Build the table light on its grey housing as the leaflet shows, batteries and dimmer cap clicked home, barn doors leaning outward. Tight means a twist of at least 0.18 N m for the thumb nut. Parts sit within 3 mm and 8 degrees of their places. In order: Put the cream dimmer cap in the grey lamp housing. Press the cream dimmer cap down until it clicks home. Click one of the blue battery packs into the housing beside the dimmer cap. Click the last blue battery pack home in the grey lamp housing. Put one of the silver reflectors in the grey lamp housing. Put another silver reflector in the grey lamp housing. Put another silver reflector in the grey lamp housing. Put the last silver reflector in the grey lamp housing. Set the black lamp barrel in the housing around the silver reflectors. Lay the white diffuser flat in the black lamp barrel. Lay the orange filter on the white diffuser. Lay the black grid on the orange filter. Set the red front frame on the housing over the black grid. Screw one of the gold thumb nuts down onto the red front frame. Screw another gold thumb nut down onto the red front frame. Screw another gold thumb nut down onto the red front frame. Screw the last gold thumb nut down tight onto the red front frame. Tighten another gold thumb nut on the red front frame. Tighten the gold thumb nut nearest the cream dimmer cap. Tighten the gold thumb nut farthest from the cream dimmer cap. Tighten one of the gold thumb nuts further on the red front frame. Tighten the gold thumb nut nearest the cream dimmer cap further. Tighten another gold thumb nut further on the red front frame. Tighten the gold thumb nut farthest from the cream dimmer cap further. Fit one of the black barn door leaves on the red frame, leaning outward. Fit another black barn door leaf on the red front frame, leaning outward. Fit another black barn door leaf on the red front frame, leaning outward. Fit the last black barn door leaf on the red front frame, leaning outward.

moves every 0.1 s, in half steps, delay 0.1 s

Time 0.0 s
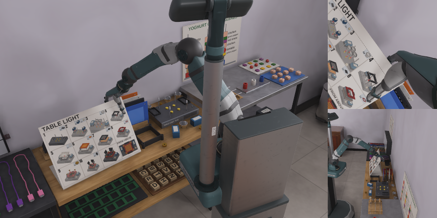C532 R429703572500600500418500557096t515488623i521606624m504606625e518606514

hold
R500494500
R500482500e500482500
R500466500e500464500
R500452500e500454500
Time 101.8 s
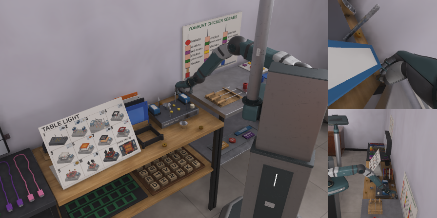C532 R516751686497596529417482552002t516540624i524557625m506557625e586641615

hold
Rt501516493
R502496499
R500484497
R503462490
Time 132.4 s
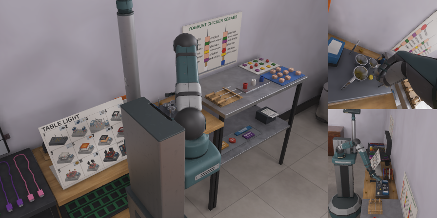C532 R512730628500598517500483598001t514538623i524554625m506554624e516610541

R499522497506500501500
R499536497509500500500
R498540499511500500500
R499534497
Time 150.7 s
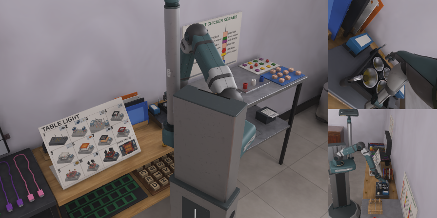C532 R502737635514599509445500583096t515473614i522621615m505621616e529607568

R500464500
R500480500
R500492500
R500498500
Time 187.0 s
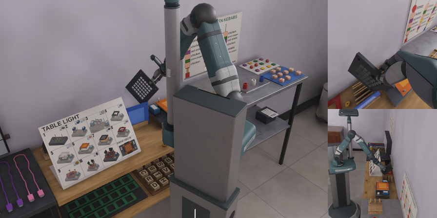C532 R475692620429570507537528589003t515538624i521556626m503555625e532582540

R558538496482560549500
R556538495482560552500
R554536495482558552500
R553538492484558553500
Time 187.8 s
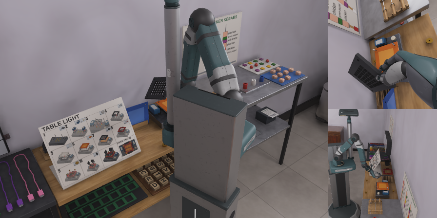C532 R498706619425519564547583531003t515538624i521556626m504555625e532590552

R542542490485548552500
R534552493489538544500
R521550495494526530500
R511540497496512516500
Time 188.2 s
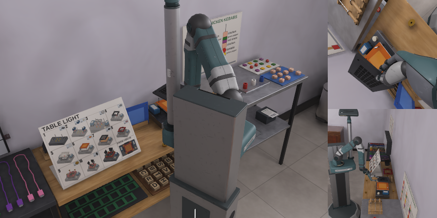C532 R508716618448502586517598508003t515538624i521556626m504555625e529601562

R504524498499504504500
R501512499
hold
hold
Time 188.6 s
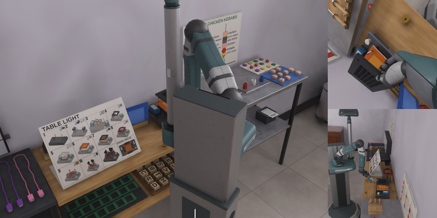C532 R509721618451501587514599507003t515538624i521556626m504555625e528604565

hold
hold
R501476499
R503456500
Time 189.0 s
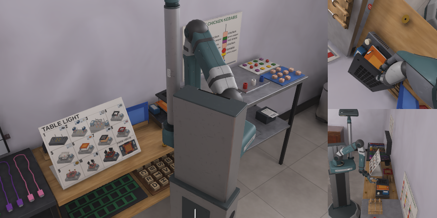C532 R509721618451501587514599507003t515538624i521556626m504555625e528604565

R501462501
R500484500
hold
R500500500
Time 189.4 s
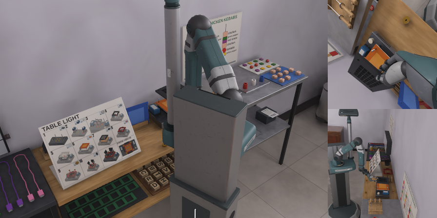C532 R509715618451501587514599507003t515538624i521556626m504555625e530598560

B500500499
B503500489
B506500473
R503500503 B509500461
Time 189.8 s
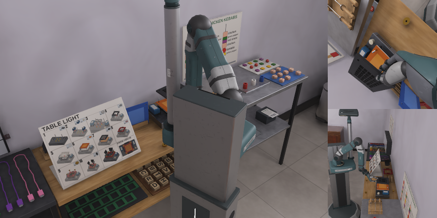C532 R511715619453501588514599507003t515538624i521556626m504555625e531598561

R504500501 B509500462
B506500476
hold
R497498498
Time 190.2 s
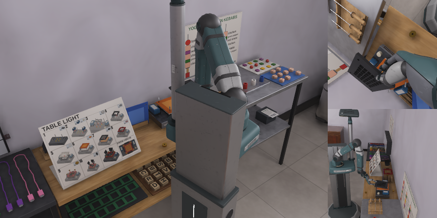C532 R526715624461501592515599505003t515538624i521556626m504555625e540598564

hold
hold
R498500499
R476496492502496501500
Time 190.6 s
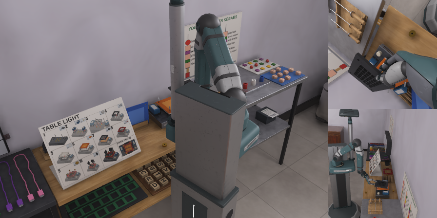C532 R525715624461501592515599505003t515538624i521556626m504555625e540598564

R453496482502490504500
R429502475504486505500
R419512472505482506500
R440524480504488505500
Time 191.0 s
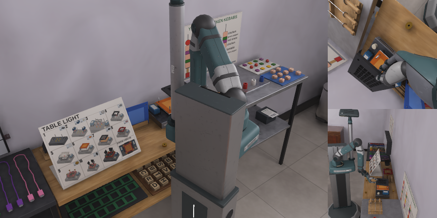C532 R512715619452498588511599508003t515538624i521556626m504555625e533600563

R471532488
R492524494502498501500
R497510498
R498502499
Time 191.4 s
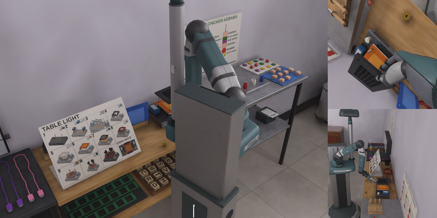C532 R508720618450496587509599509003t515538624i521556626m504555625e529605566

R500500500500500500500
hold
hold
hold
R503514500
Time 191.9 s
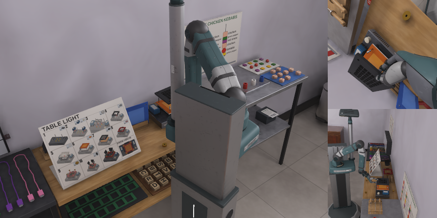C532 R508720618450497587509599509003t515538624i521556626m504555625e529605566

R506526499500500497500t506547468m501480487
R504522501
R502508501
R503502500
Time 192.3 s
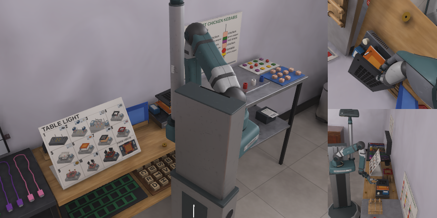C532 R508724618450498587510599509003t515538624i521556626m504555625e528609568

hold
hold
hold
R500506500500502503500
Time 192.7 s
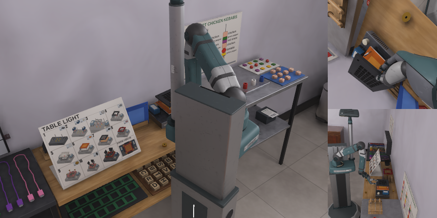C532 R509725618450498587510599509003t515538624i521556626m504555625e529609569

R500514500502502504500
R500516500
R500514500
R501508498
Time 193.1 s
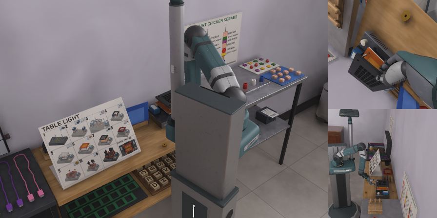C532 R509727618451496587509599509003t515538624i521556626m504555625e528613570

R501504498
hold
R500500500
hold
hold
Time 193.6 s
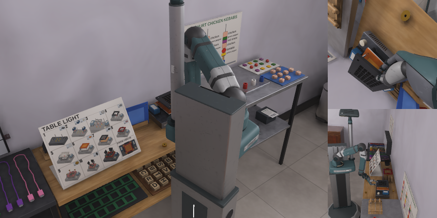C532 R509728618451496587509599509003t515538624i521556626m504555625e527613571

R500500500500500500500t502527488i498481491m500489495
Rt501500500i500499500m500499500
Rt500498500i498502500m500502500
Rt500498499i496505500m501504500
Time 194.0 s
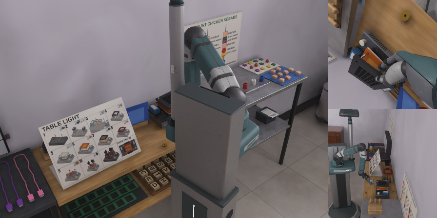C532 R509728618451496587509599509007t515534625i523557626m504556625e527613571

Rt500493499i499509499m500510500
Ri499509499m500512500
Rt500496500i499505500m500513501
Rm500514502
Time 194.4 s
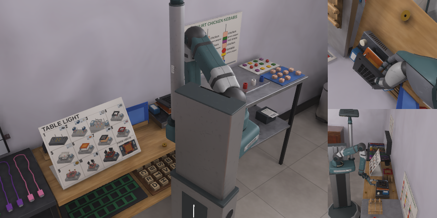C532 R509728618451496587509599509018t515528624i521565625m505558623e527613571

R502504501497500498500i500499500m499514503
R503502500494500495500t500501501m499515504
R502502497488500493500m499516504
R504504495480498490500m499516504
